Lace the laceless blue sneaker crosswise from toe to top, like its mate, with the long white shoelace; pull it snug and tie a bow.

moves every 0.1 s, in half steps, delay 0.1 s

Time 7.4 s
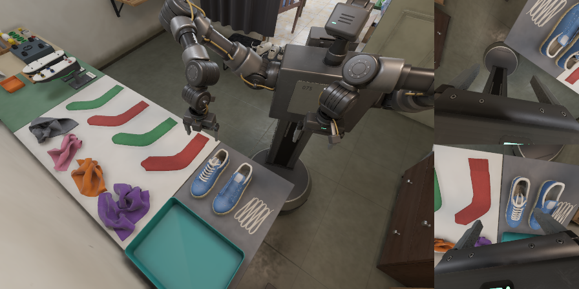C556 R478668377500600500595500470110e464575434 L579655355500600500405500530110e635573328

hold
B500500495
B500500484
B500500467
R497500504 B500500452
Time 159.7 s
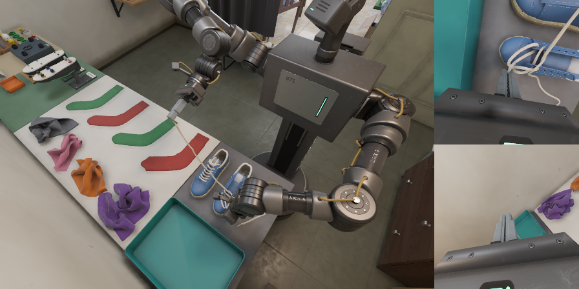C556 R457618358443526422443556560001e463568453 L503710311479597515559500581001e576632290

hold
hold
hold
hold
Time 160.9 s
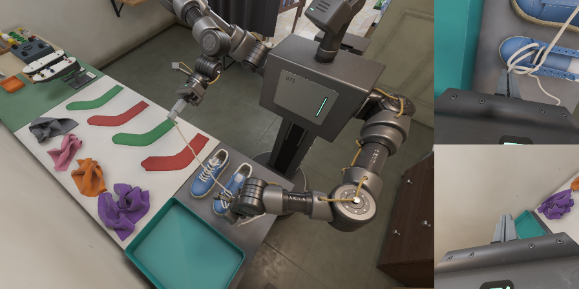C556 R457618358443526422443556560001e463568453 L503710311479597515559500581001e576632290

L509472518e504472494
L513466522e507460492
L518464527
L523466533
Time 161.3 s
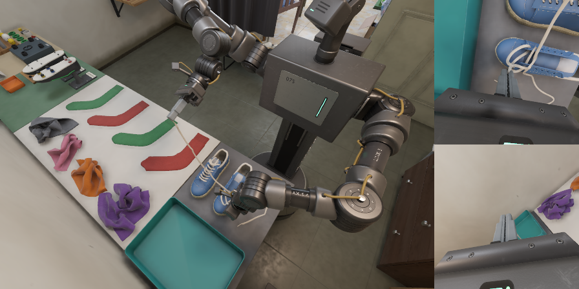C556 R457619358443526422443556560001e463568453 L505705315479597515559500581001e577627289

L529474535
R500498500 L531482536
R498494501 L533492535e515484490
R495488503 L536504536e511484495
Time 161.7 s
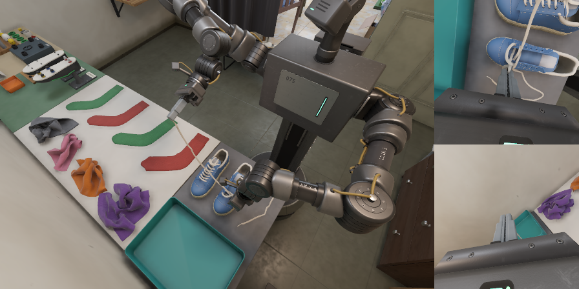C556 R457618358443526422443556560001e463568453 L510699321479597515559500581001e580624287

R494486505 L537512538e509488496
R492482506 L533520535
R491486504 L529530530
R493488504 L523532524
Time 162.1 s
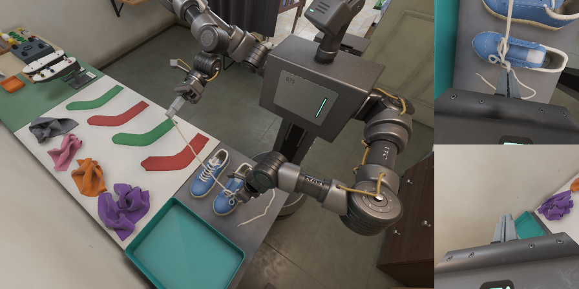C556 R456616359443526422443556560001e462569457 L516701328479597515559500581001e581622286

R496492502 L519530520
R498494501 L512522514
L507516510
L504510504
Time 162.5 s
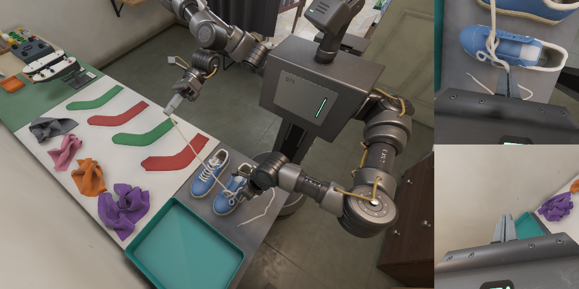C556 R455614359443526422443556560001e461571459 L520707332479597515559500581001e582626286

hold
hold
L500500500
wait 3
L500500500500500500510
hold
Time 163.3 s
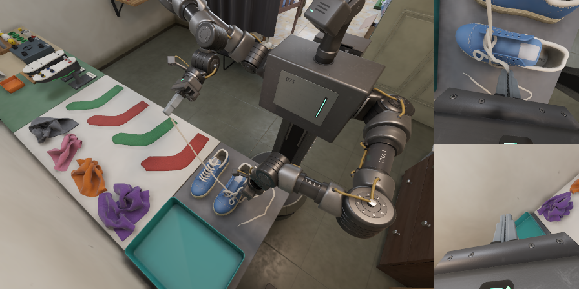C556 R455614359443526422443556560001e461571460 L520708333479597515559500581001e582628286

hold
hold
hold
hold
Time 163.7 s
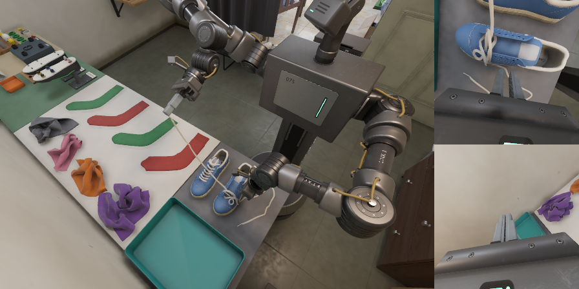C556 R455614359443526422443556560001e461571460 L520708333479597515559500581011e582628286

R500498500
R496494502
R494488505
R490482507
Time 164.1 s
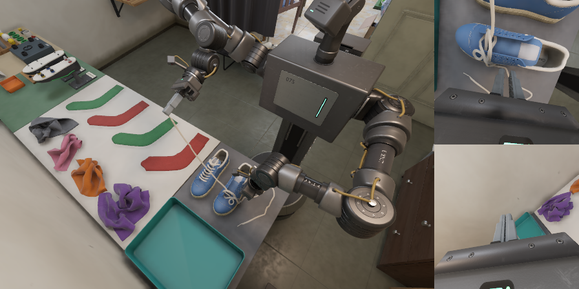C556 R455613359443526422443556560001e461571460 L520708333479597515559500581011e582628286

R488476508
R487472509 L502496499
R485468510 L504494496
R483466511 L508492489
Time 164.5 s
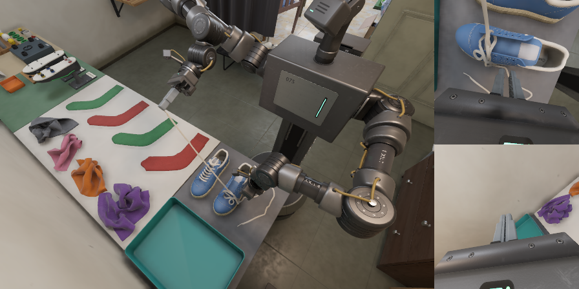C556 R452609361443526422443556560001e460573465 L520708333479597515559500581011e582627286

R483466511 L513490487
R483466511 L514486484
R483468511 L515486486
R483466511 L513486485
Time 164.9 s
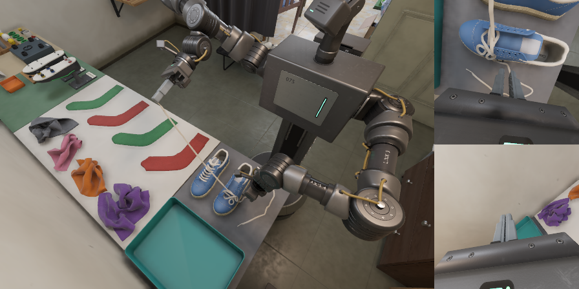C556 R449602363443526422443556560001e460575471 L523706330479597515559500581011e584626284

R483468511 L513486487
R483468511e496512513 L512488487
R483468511e495512512 L510490488
R484470508
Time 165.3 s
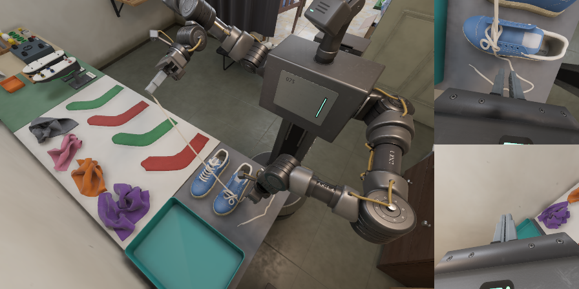C556 R445596365443526422443556560001e460578475 L525703327479597515559500581011e588624282

R486474507
R490480507
R494486505
hold
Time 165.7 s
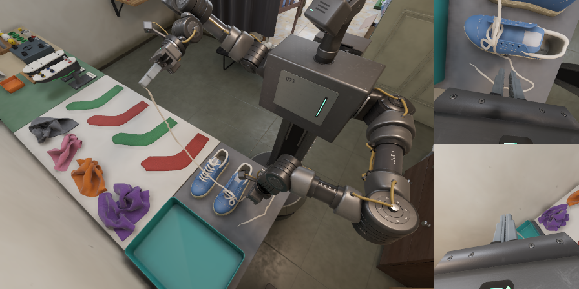C556 R443591367443526422443556560001e459579477 L525703327479597515559500581011e589624282

R500496500
hold
hold
R500500500
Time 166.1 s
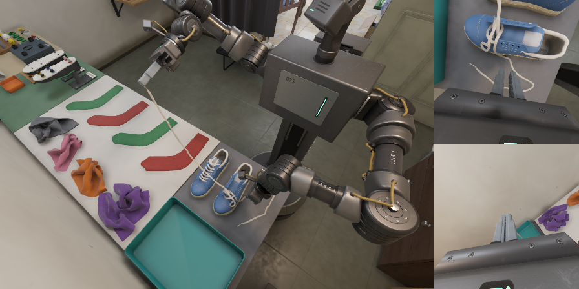C556 R442591367443526422443556560001e459579477 L525703327479597515559500581011e589624282

hold
hold
hold
hold
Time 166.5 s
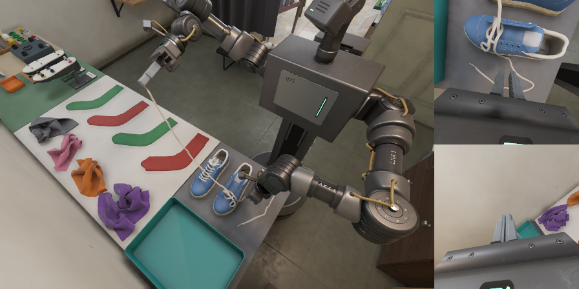C556 R442591367443526422443556560001e459579477 L525703327479597515559500581011e589624282

hold
hold
hold
hold
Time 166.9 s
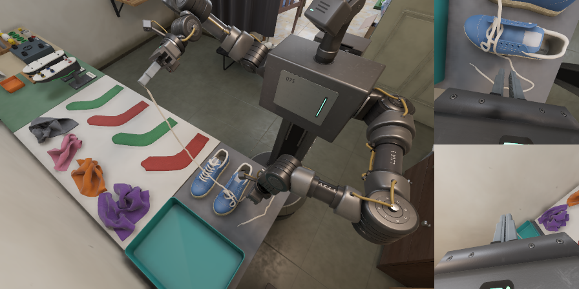C556 R442591367443526422443556560001e459579477 L525703327479597515559500581011e589624282

hold
hold
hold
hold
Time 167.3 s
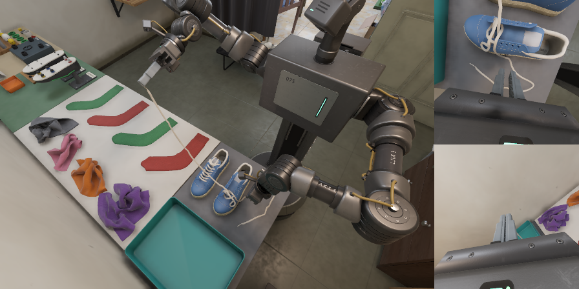C556 R442591367443526422443556560001e459579477 L525703327479597515559500581011e589624282

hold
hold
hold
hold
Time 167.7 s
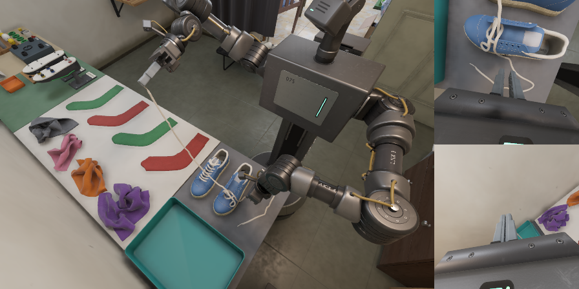C556 R442591367443526422443556560001e459579477 L525703327479597515559500581011e589624282

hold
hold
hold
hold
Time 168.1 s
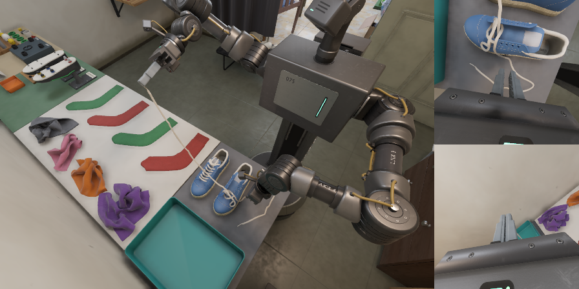C556 R442591367443526422443556560001e459579477 L525703327479597515559500581011e589624282

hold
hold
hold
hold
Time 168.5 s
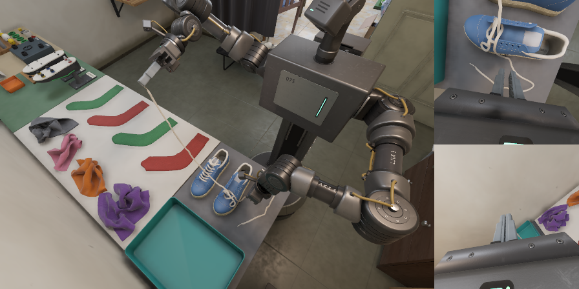C556 R442591367443526422443556560001e459579477 L525703327479597515559500581011e589624282

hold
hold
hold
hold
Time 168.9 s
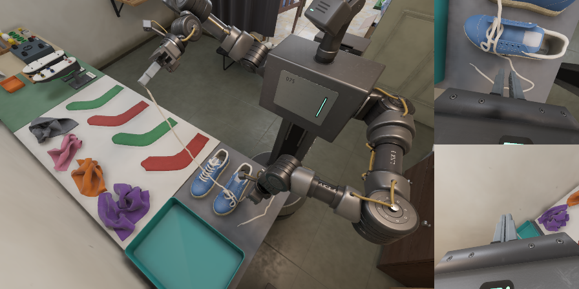C556 R442591367443526422443556560001e459579477 L525703327479597515559500581011e589624282

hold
R498494501
R495490503
R492482506
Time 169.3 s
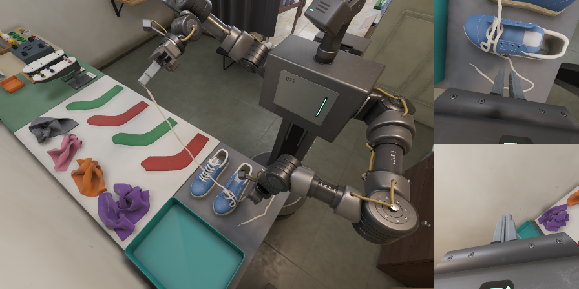C556 R442590367443526422443556560001e459579477 L525703327479597515559500581011e589624282

R488476508
R487472509
R487472509
R487474509
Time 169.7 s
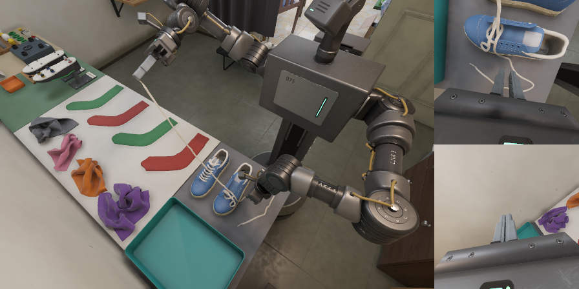C556 R440586368443526422443556560001e460580479 L525703327479597515559500581011e589624282

R487474509
R487474509e498506501
R487474509e495508498
R488480508
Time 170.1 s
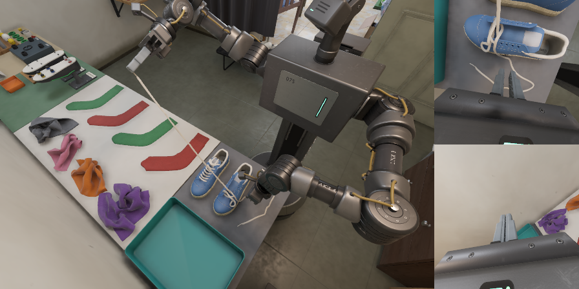C556 R437581370443526422443556560001e460580480 L525703327479597515559500581011e589624282

R491484504
R496492502
hold
hold
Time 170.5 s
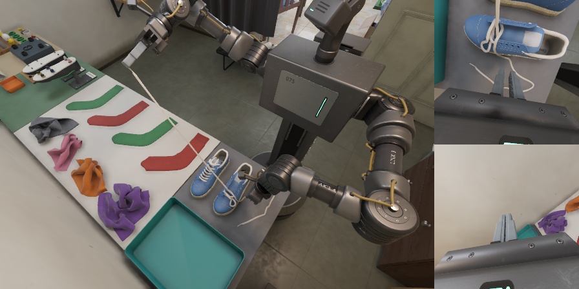C556 R435578371443526422443556560001e459581480 L525703327479597515559500581011e589624282

hold
hold
hold
hold
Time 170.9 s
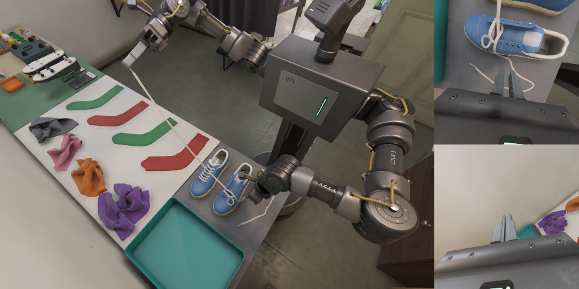C556 R435578371443526422443556560001e459581480 L525703327479597515559500581011e589624282

hold
hold
hold
hold
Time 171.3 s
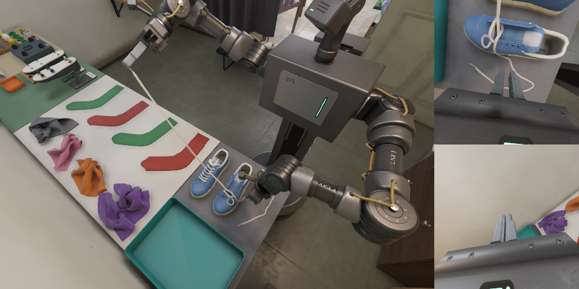C556 R436578371443526422443556560001e459581480 L525703327479597515559500581011e589624282

hold
hold
hold
hold
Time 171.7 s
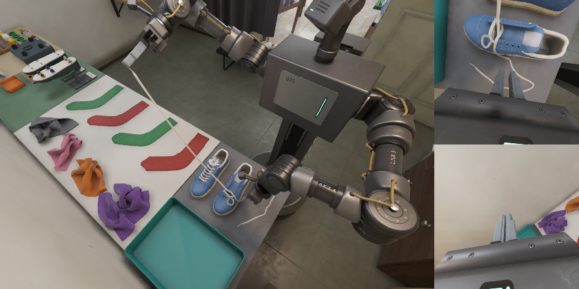C556 R436578371443526422443556560001e459581480 L525703327479597515559500581011e589624282

hold
hold
hold
hold
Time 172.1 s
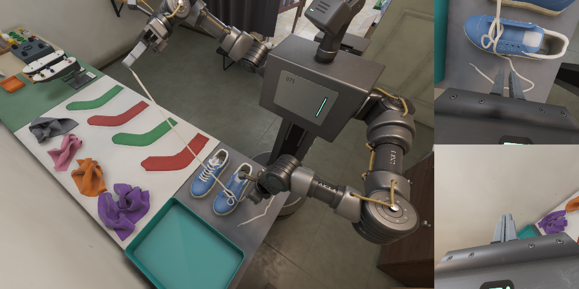C556 R436578371443526422443556560001e459581480 L525703327479597515559500581011e589624282

hold
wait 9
R498494501
R495490503
R494484505
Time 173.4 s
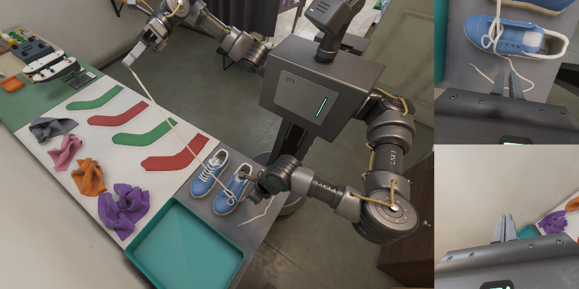C556 R435578371443526422443556560001e459581480 L525703327479597515559500581011e589624282

R490480507
R488478508
R488478508
R490478507
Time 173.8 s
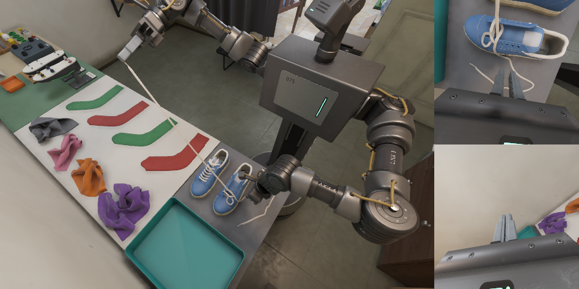C556 R433574372443526422443556560001e460580480 L525703327479597515559500581011e589624282

R490478507
R491482504
R493486504
hold
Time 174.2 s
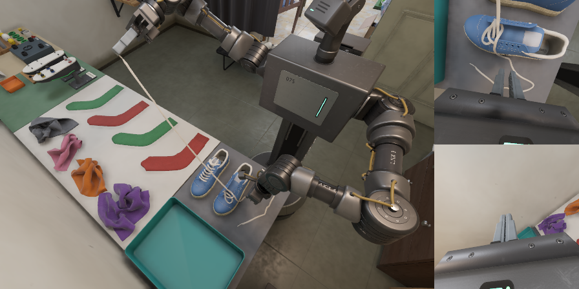C556 R431570373443526422443556560001e460580480 L525703327479597515559500581011e589624282

hold
hold
hold
hold
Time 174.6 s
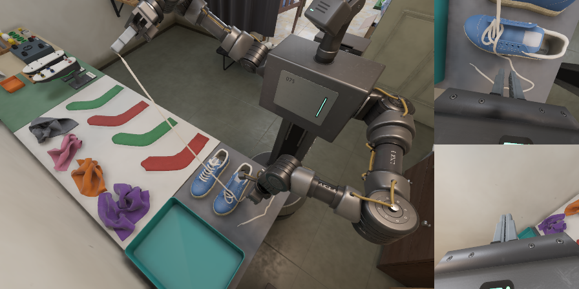C556 R431570373443526422443556560001e460580480 L525703327479597515559500581011e589624282

hold
hold
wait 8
R498496501
R495492503
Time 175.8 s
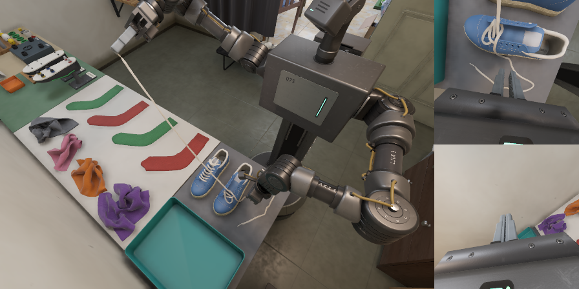C556 R431570373443526422443556560001e460580480 L525703327479597515559500581011e589624282

R494486505
R492482506
R492480506
R490480507
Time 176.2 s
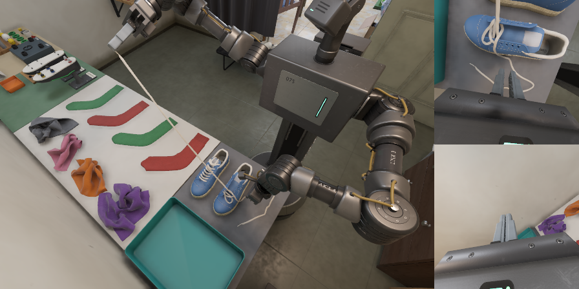C556 R430568374443526422443556560001e460579480 L525703327479597515559500581011e589624282

R490480507
R489482505
R493484504
R495488503
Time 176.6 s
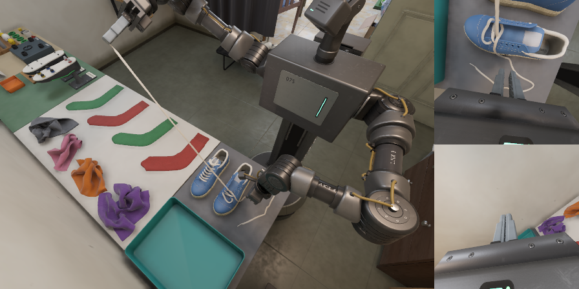C556 R428564375443526422443556560001e461578480 L525703327479597515559500581011e589624282

hold
hold
hold
hold
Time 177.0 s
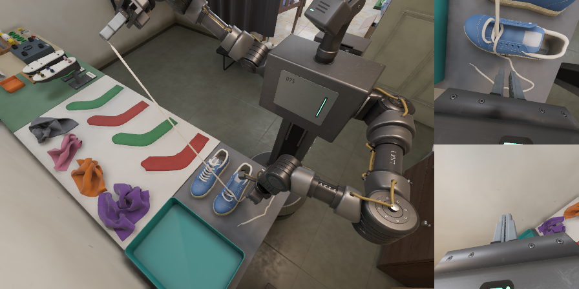C556 R427562376443526422443556560001e461578480 L525703327479597515559500581011e589624282

hold
hold
hold
hold
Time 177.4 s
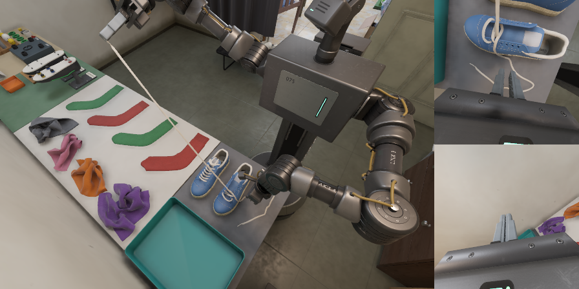C556 R427562376443526422443556560001e461578480 L525703327479597515559500581011e589624282

hold
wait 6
R497492504
R494486505
R494484505
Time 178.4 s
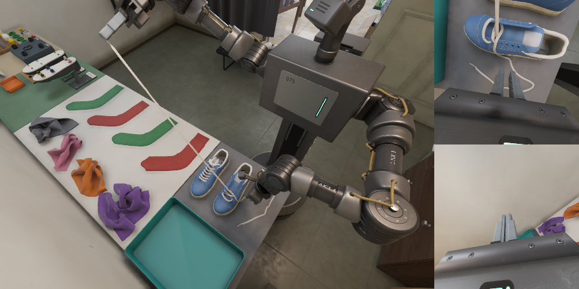C556 R427562376443526422443556560001e461578480 L525703327479597515559500581011e589624282

R493484504
R493484504
R493484504
hold
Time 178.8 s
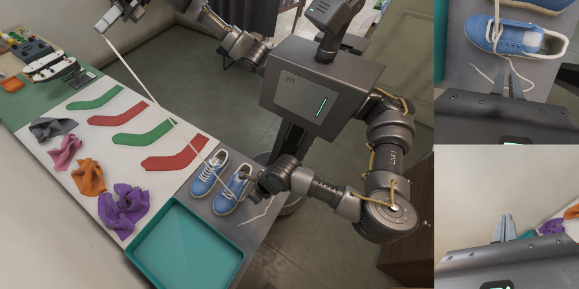C556 R425559377443526422443556560001e462577480 L525703327479597515559500581011e589624282

R497496504
hold
hold
hold
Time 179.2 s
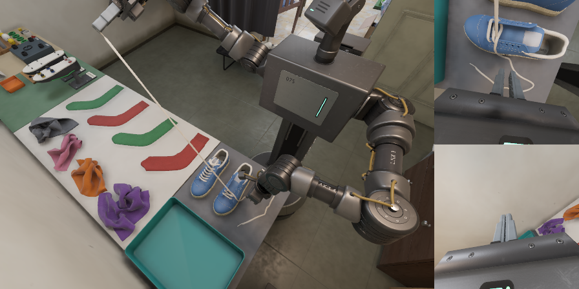C556 R424558377443526422443556560001e462577480 L525703327479597515559500581011e589624282

R502500499
hold
hold
hold
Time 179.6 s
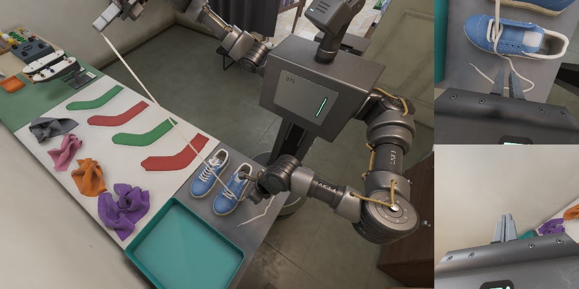C556 R425558377443526422443556560001e462577480 L525703327479597515559500581011e589624282

hold
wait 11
R512500492502496504500e505494502
R528500484505488506500e504494500
R552500470509478513500e497500490
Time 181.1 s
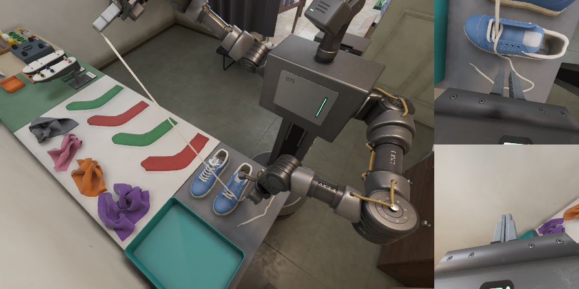C556 R425558377444526422442556560001e462576480 L525703327479597515559500581011e589624282

R570498461513472518500e491502482
R589500449516464523500e496494478
R602500440520456526500e502486477
R611502436521452530500e506480472
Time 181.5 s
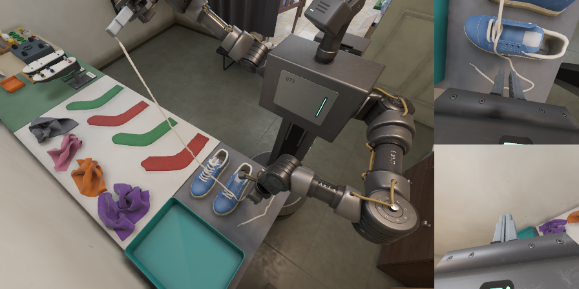C556 R437558370455527415427544552001e462576477 L525703327479597515559500581011e589624282

R614502437521452530500e507474465
R615502436520452530500e511470459
R612504437519452529500
R606514440521450528500
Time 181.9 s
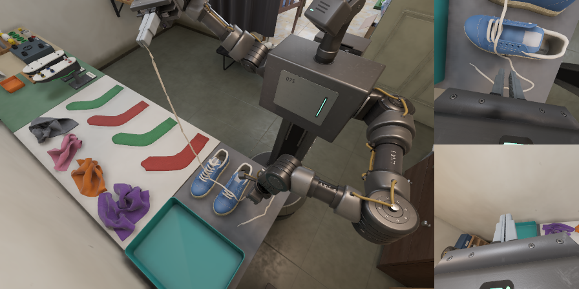C556 R459558358477532408407521530001e463571471 L525703327479597515559500581011e589624282

R598528446519450524500
R588548456516448519500
R574568465513446513500
R561588479513446507500e466538477
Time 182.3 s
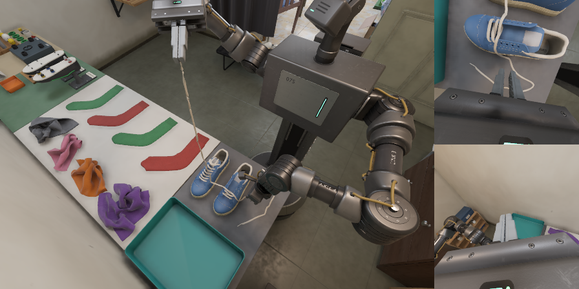C556 R479563347502542409400502499001e464568461 L526703327479597515559500581011e589624282

R554600491511448504500e463548485
R549602509511454504500
R549596522511458504500
R551588539511466504500 L500494500497504504500
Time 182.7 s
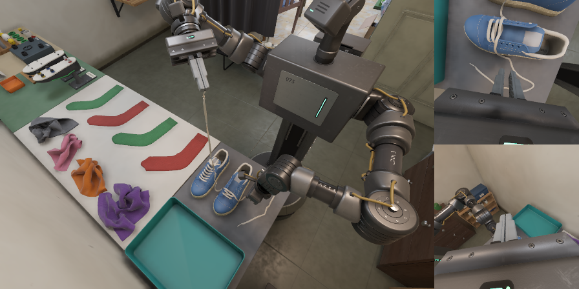C556 R490582345530550419406499465001e457576457 L525703327479597515559500581011e589624282

R552582555511470504500 L500490500493510508500
R552578564510474506500 L496482502487520513500
R551578566510476506500e490526530 L496474504480530519500
R549576563510476506500 L491466504475538526500
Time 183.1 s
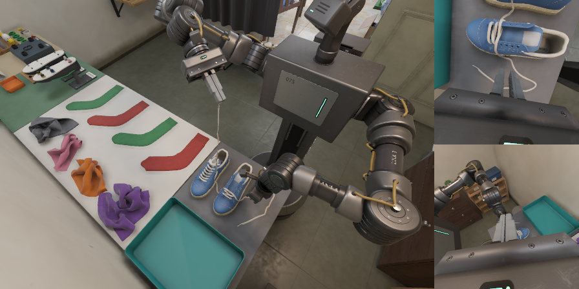C556 R500598354544556430416499446001e453584461 L525701327476596513564506576011e589623282

R547580559512478505500 L491460504471546532500
R536580545510480506500 L491458504470550535500
R522582527510486506500 L490454503469552536500
R504582503512494501500 L488454504468552534500
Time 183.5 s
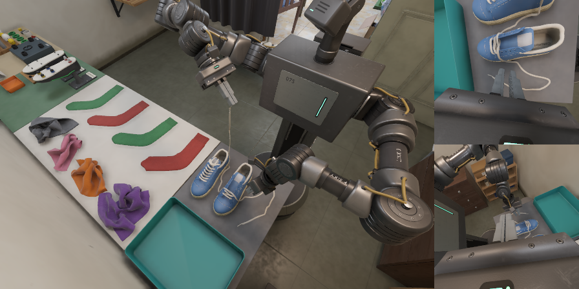C556 R509613365551562441424500435001e451589465 L523694328460591505579532552011e592618281

R486582480513504496500e487520475 L487454504468552534500e533494486
R470580463514514488500 L484460508466552535500e530500487
R462578450519524484500 L478462509462552535504e525514487
R455574442521532476500 L469468513457550535500e512524492
